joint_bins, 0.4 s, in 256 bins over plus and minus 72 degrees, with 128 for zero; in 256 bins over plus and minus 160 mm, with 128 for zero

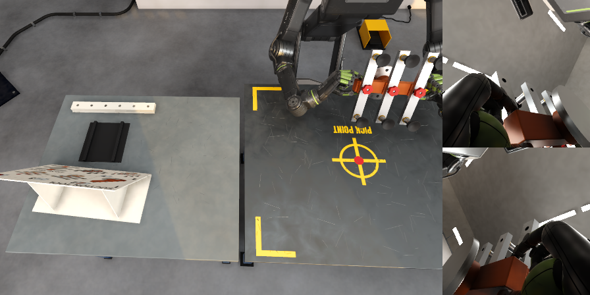R joints 23 16 -15 74 146 -89 -123, 445 -61 244, 18 98 8, -49 2 87, 24, tips 16 16 125, 20 64 125, 6 45 62, -10 43 56, -22 42 51. L joints 27 23 -16 66 155 -98 -123, 454 138 243, 16 -98 9, 49 0 -87, 23, tips 13 -16 124, 15 -64 124, 6 -45 63, -11 -42 56, -22 -41 51. Torso joints 412. Base. Camera 1074 -501 965, -45 -4 -89, -4 100 -3

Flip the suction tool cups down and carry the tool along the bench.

121 125 133 134 129 142 132 22 129 129 129 128 129 129 128 128 128 128 128 128 128 128 128 119 119 144 135 119 140 139 22 128 128 128 128 128 128 128 128 128 128 128 128 128 128 128 128 128 128 128
